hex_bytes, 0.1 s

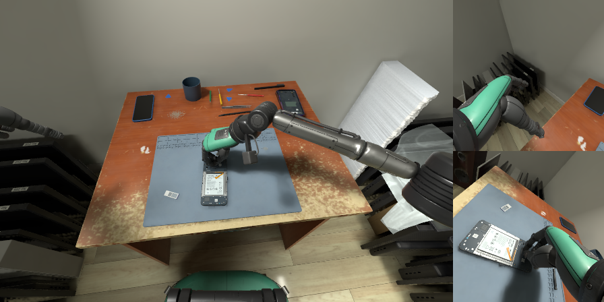R -33 477 320, -4 100 1, -99 -5 14, 0, tips 17 50 122, 22 57 123, 4 45 115, -9 33 67, -20 34 62. L -408 284 276, 8 88 47, 97 4 -24, 96, tips 15 12 123, 21 -106 124, 4 -106 125, -13 -107 122, -28 -104 102. Base. Head 0 44. Camera 1259, 0 80 61, 100 0 0

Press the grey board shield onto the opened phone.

8008017E7800800800FFF8007EB800800800800800800800800800800800800800800800800800800800000800800800800800800800800800800800800800800800801803803800800
